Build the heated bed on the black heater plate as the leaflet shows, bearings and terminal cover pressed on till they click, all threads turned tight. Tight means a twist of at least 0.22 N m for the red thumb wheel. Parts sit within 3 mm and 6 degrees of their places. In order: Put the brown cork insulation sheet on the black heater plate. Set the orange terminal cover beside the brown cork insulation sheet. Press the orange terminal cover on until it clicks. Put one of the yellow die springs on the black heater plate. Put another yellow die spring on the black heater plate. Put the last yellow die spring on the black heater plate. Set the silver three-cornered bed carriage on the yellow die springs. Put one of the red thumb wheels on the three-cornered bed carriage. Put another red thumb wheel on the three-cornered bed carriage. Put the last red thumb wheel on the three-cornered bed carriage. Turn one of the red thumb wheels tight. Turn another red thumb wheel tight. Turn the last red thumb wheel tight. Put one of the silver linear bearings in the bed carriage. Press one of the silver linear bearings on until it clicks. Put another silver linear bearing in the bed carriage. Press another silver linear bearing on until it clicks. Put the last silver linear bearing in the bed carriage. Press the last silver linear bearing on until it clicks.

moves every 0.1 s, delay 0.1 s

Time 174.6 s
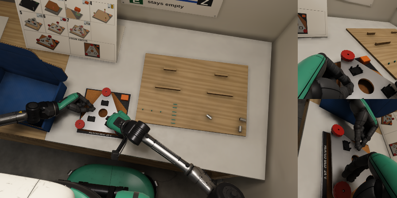C572 R468771305501600499415502553042t515518624i524575626m507575625r490541566l479539559e554714241 L440776327574562473465501406000t516451622i517444627m506455563r490457556l478458551e332705282

R501499502499449501500
R500500502499447501500
R499500501499444501500
R499500501499442500500
R500499501499442500500
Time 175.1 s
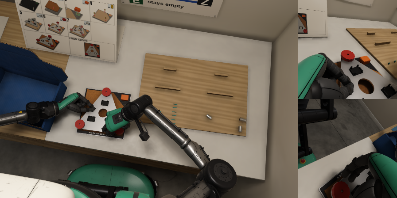C572 R469771305501600500408501460042t515518624i524575626m507575625r490541566l479539559e548712258 L440776327574562473465501406000t516451622i517444627m506455563r490457556l478458551e332705282

R500500501499443500500e466499540
R500502501499443499500
R500505501499443499500
R500508502499444499500t500502500i500497500m500498500e468484533
R500506502499461499500t500505500i500493500m500495500e479480525
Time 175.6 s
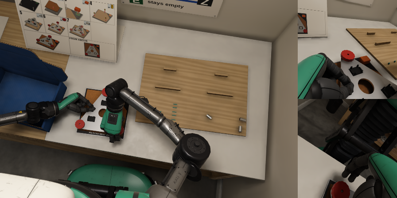C572 R469773305500600500488500401042t515518624i524575626m507575625r490541566l479539559e531712276 L440776327574562473465501406000t516451622i517444627m506455563r490457556l478458551e332705282

R501502502500484499500t500505500
Rt500501500i500493500m500495500
Rt500499500i500493500m500495500
Ri499498500m500495500
Rt500503500i499497499m500499500
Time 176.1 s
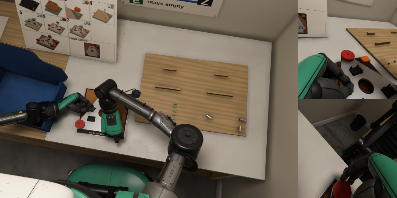C572 R469773305501600500512500401034t515519625i524567626m507568626r490541566l479539559e526707283 L440776327574562473465501406000t516451622i517444627m506455563r490457556l478458551e332705282

Rt500510499i499495499m499498499r500500499l500500499
Rt501515497i499492498m499496498r500500497l500500497
Rt501517496i499491497m499494497l501500497
R500501502500501500500r500500497
R500500503500519500500t501516497i499489498m500493498r500500497l501501498
R501500505500543500500i498489498l501501498
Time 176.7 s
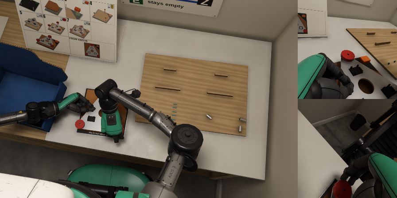C572 R469774305501600500509500400031t515522624i524567626m506567625r490540563l479539556e526707282 L440776327574562473465501406000t516451622i517444627m506455563r490457556l478458551e332705282

R502500505500555500500r500500497l500500498e531504476 Li509547469
R502501505500558500500t502514497i498488496m500491497r500500497l500500498e535501471
R502501505501558501500
R502501506501558501500i498487496r500501497l500501498
R503501506501558500500
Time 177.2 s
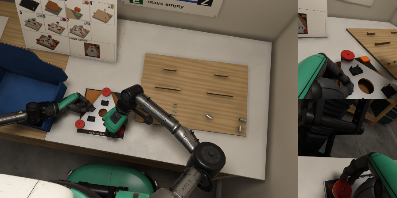C572 R469774306501600500421501438030t514523624i525568626m506568625r490540559l479540553e541709270 L440776327574562473465501406000t516450622i517444627m506455563r490457556l478458551e332705282

R503501506501557500500
R503502505501555501500i497488497r500501499l500501499
R503502504501552500500
R503502503501550500500e510506468
R502502503501549500500i497487497m500493498r499501499e501523464
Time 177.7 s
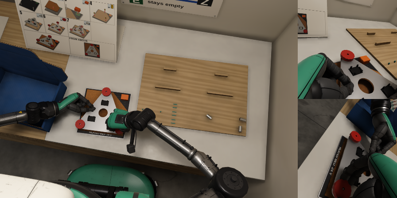C572 R469773306501600499405501533030t516523624i525568626m506567625r490542557l478542551e554706251 L440776327574562473465501406000t516450622i517444627m506455563r490457556l478458551e332705282

R502503502501550500500e491534465
R502503502501553499500
R501504500500556498500
R499505497500556499500
R497505495500556500500
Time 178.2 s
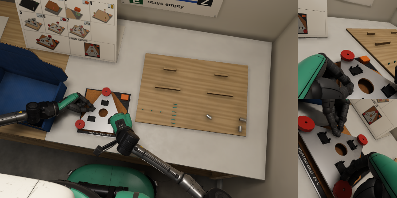C572 R469773307500600499472501596030t514522624i524566626m506567625r490543556l478542551e549722237 L440776328574562473465501406000t516450622i517444627m506455563r490457556l478458551e332705282

R498506495499556499500
R499506495498550498500t506514497m500491497
R499506495498530498500
hold
Rt507513498 Li509547469
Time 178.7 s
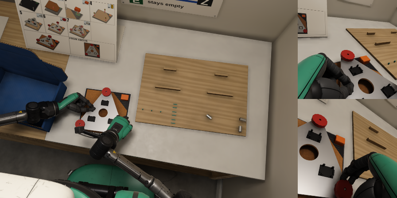C572 R469773306499600501547500588030t512524624i525568626m506569625r490543556l478542551e527741235 L440776328574562473465501406000t516450622i517444627m506455563r490457556l478458551e332705282

hold
R500500501500500500500
hold
hold
hold
R500500501500500500500
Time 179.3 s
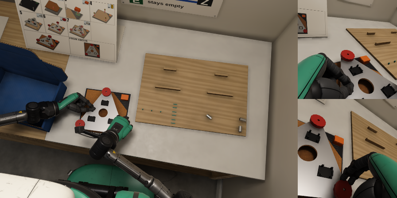C572 R469773307499600502547499588030t514522624i525567626m506568625r490543556l478542551e526741235 L440776328574562473465501406000t516450622i517444627m506455563r490457556l478458551e332705282

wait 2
Rt506515497m500492498 Lt505467477i509546470
Rt505513497i498489497m500493498
Rt502505499i499496499m500497499
Rt500499500i500501500m500500499
Rt500499500m500501500
Rt500498500i500502500m500502500 Lt505466478i509547469
Rt500498500i500502500m500502500
Rt500496500i499505500m500504500r500500501
Rt501497500i499508499m500505500r500498503l500500503
Rt501499500i499505499r500498506l501498505
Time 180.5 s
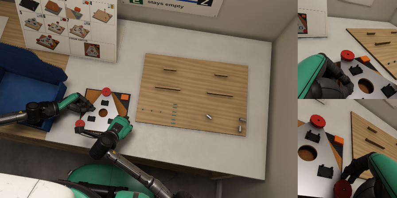C572 R469773306499600502547499588039t513518624i525572626m506572626r490542556l478542551e526741235 L440776327574562473465501406000t516450622i517444627m506455563r490457556l478458551e332705282

Rt501501500r500499504l500499503
R500500502499499500500t501501500i500499500l501498504
R500498502498482500500r500500502l500499504
R501495503499461500500l501499503
R502494502500450500500r500500502
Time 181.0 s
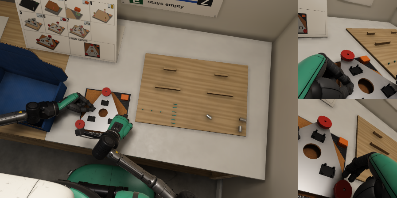C572 R469772307499600500531500595042t515518624i524575626m506575626r490541562l478539558e529740235 L440776327574562473465501406000t516450622i517444627m506455563r490457556l478458551e332705282

R501496501500447501500r500500502l501500501e550456502
R500498501500446501500r500500502l500500501
R500499501500446501500r500500502
R500500501499447501500
R501499502499448502500r500500501e515470523
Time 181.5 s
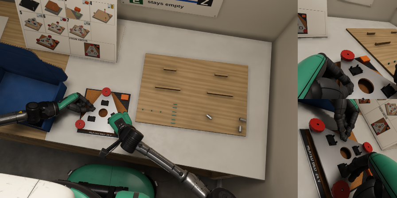C572 R469771306501600500438501579042t515518624i524575626m506575626r490540565l478539559e551719237 L440776327574562473465501406000t516450622i517444627m506455563r490457556l478458551e332705282

R501499502500449502500e508471530
R501499502500449501500
R501499503499449501500
R500500501498447501500
R500500501499446501500
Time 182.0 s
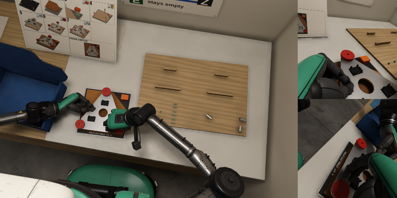C572 R469771306501600500400501496042t515518624i524575626m506575626r490540566l478539560e552710251 L440776327574562473465501406000t516450622i517444627m506455563r490457556l478458551e332705282

R500500501499446501500e473504539
R500500501499446500500
R500501501499446500500
R500504501499446500500
R500508501500446499500t500501500i500499500m500499500
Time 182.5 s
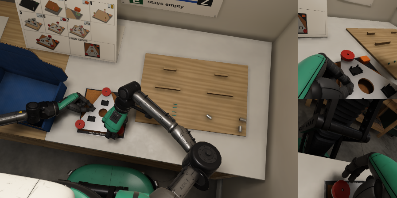C572 R470772306500600500448500415042t515518624i524575626m506575626r490540566l478539560e538712270 L440776327574562473465501406000t516450622i517444627m506455563r490457556l478458551e332705282

R500507502500459499500t500505500i500494500m500494500
R500503502499480499500
R501501501t500505500i500494500m500494500
Rt500501500i500499500
Rt501511498i499494499m500495498r500500499l501500499
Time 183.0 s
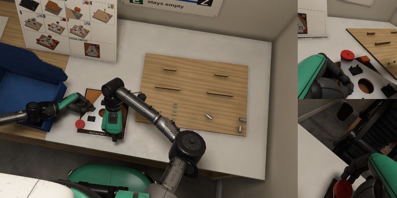C572 R470774306501600500492500400033t515522625i524570626m506570626r490540566l478539560e528712279 L440776327574562473465501406000t516450622i517444627m506455563r490457556l478458551e332705282

Rt502521494i498489497m500490496r500500497l501500497
Rt503525492i498487496m500488495 Li509547469
Rt502519495i499490497m500491496r500500497
R501500502500508500500r500500497l501500498e505497498
R502500504501520500500t503522494i498489497m500489496l501500498
R502500505501527500500t504524493i498488497m500488496r500500497l500500498
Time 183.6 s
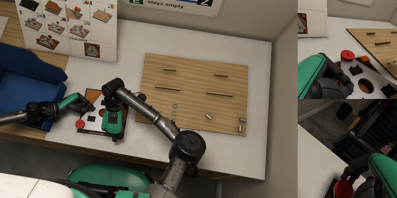C572 R470774306501600500484500401030t513524624i525569625m506570625r490540561l479539556e530711277 L440776327574562473465501406000t516450622i517444627m506455563r490457556l478458551e332705282

R501500505500528500500t506525492i497486496m499485495l500500498
R501500505500528500500t507525492r500501497l500500498
R501500505500528500500i497485496m499484494l500501498
R501500505501528500500t508524492r500501498l500501498
R501501505501528501500
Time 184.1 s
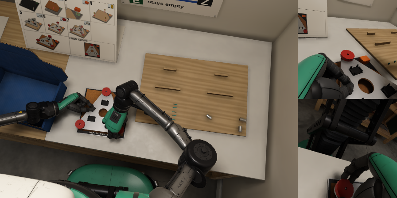C572 R470774306502600499443500418030t512526624i524570625m506571625r490541558l479540553e536713271 L440776328574562473465501406000t516450622i517444627m506455563r490457556l478458551e332705282

R501501505501529501500
R502500505501529500500i498484495r500501499l500501499e518496482
R502501506501528500500
R502501506501528500500
R502501506501529500500t507524492i496483495r499501499l500501500
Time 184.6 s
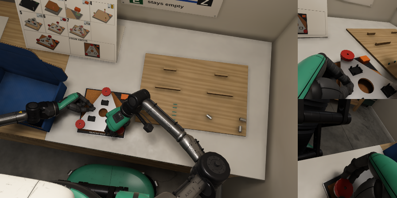C572 R470774306501600499411500455030t513526624i525570625m506571625r490542556l478541551e545712262 L440776328574562473465501406000t516450622i517444627m506455563r490457556l478458551e332705282

R502500506501529500500
R502500506501529500500
R502501505501528500500
R502500505501522500500t509524492m500487495
hold
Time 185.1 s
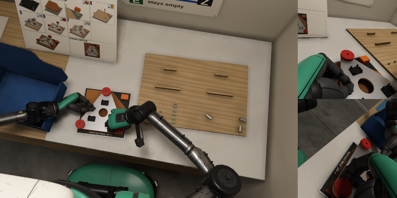C572 R470774307501600499400501503029t512526623i525570625m506569625r490543556l478542551e551711252 L440776328574562473465501406000t516450622i517444627m506455563r490457556l478458551e332705282

hold
hold
R500500501500500500500
hold
hold
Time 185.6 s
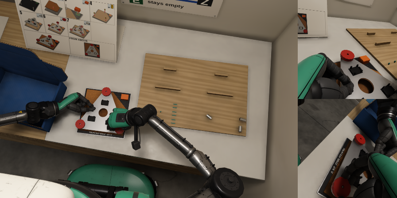C572 R469774307500600499401500511028t514526624i524571625m507567624r489543556l478542551e552710251 L440776328574562473465501406000t516450622i517444627m506455563r490457556l478458551e332705282

hold
Rt509525492m499489497
Rt506514497i498490498m499494499
Rt501501500i500499500m500499500
Rt500499500i500501500m500501500
Rt500499500i500502500m500502500
Rt501499500i500502500m500502500
Rt501498500i500502500m500503500
Rt501496500i500503500m500504500
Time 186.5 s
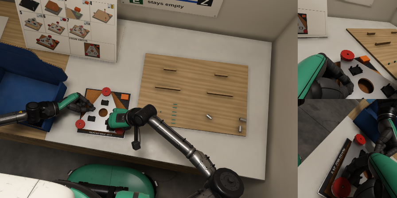C572 R470774307500600499401500511034t513523624i524574626m506570625r489543556l478542551e552710251 L440776328574562473465501406000t516450622i517444627m506455563r490457556l478458551e332705282

Rm500505500
Ri500501500m500504500
Ri500499500m500504500
R500498502
R501493502500501500500
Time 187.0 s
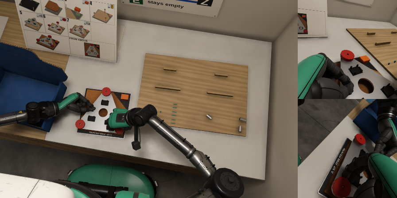C572 R470774307500600499401501511040t514520624i524575626m507574624r489543556l478542551e552710251 L440776328574562473465501406000t516450622i517444627m506455563r490457556l478458551e332705282

R502492503
R501496502500501500500t500499500m500499500r500499502l500499501 Li509547469
Rr500499504l501498503
R500500501m500500501l501498506
Rt501500501r500499506l501499503
